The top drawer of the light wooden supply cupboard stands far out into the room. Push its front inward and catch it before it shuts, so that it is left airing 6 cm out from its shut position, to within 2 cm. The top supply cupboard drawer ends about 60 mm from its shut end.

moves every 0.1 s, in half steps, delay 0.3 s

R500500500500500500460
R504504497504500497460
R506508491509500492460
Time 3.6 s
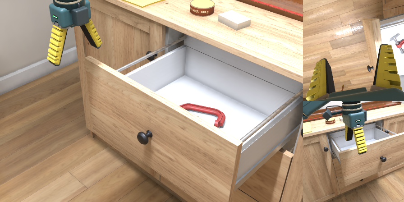C536 R454619462500600500570500571092e435584531

R514518479513500485460
R522528469517500482460
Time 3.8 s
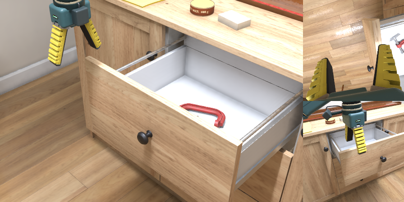C536 R454619462501600501570498571078e435584530

R532540457519500482460
R545550448520500480462
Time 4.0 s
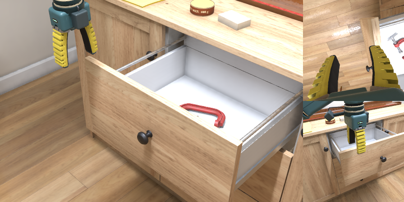C536 R456621460506600507570491571052e436583527

R553556447520500478500e521486422
R557558450520500478500
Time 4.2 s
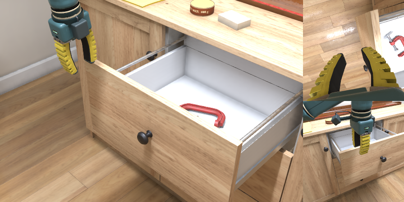C536 R459625455513598514569481570024e438583520

R561556459520502478500
R565552469520502476500
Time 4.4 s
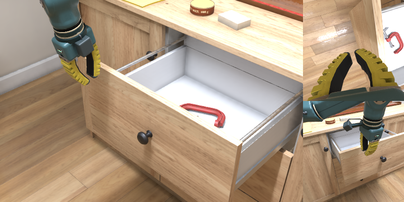C536 R465631449521595523567469568000e440581511

R560542482518500478500
R552530494516500480500
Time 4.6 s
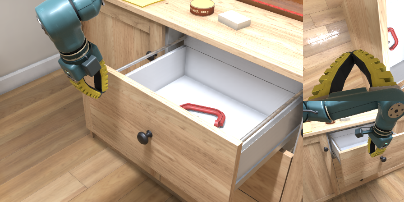C536 R471638445528591531564458564000e443579502

R539520502515502483500
R525512505513502485500
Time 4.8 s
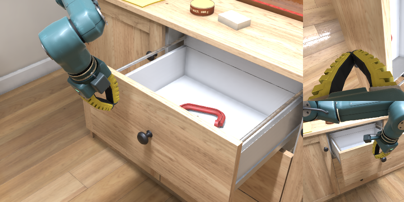C536 R478642443536585538560448561000e446578494

R513506504508500488500
R504500501503500495500
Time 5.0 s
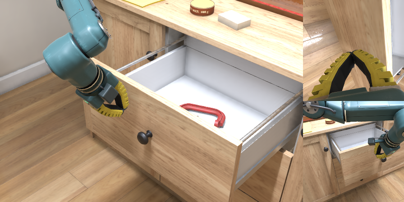C536 R483644443541580543557440557000e447577490

R500500502
hold
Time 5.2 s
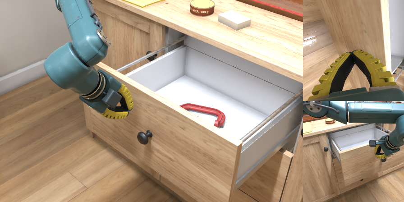C536 R484645443545577546554436554000e447576487

hold
R505500503
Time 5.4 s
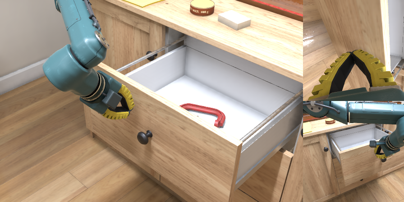C536 R484645443545576546554435554000e447576487

R510500508
R515500515
